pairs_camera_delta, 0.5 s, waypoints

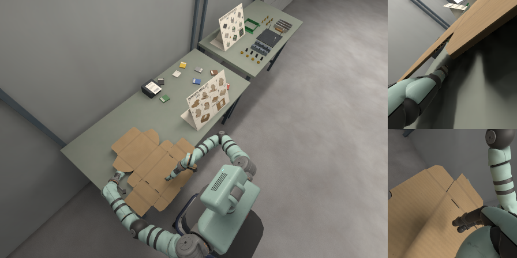R -139 298 1220, -32 27 91, -70 58 -42, 81, tips 13 -11 103, 18 90 104, 4 90 105. L -483 298 1261, -14 17 98, -18 96 -20, 25, tips 47 -87 62, 22 -121 81, 4 -129 86. Base. Camera 2045, 11 -48 -87

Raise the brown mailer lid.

R: position x=-42 y=-21 z=+26 rotation rx=+6.3 ry=-4.8 rz=+9.1 thumb thumb_x=+0 thumb_y=+0 thumb_z=+0 index index_x=+0 index_y=+0 index_z=+0 middle middle_x=+0 middle_y=+0 middle_z=-1 | L: position x=+0 y=+0 z=+0 grip=-1 index index_x=+0 index_y=+0 index_z=+1 middle middle_x=+0 middle_y=+1 middle_z=+0 | base forward=+0 left=+0 turn_left=+0.0
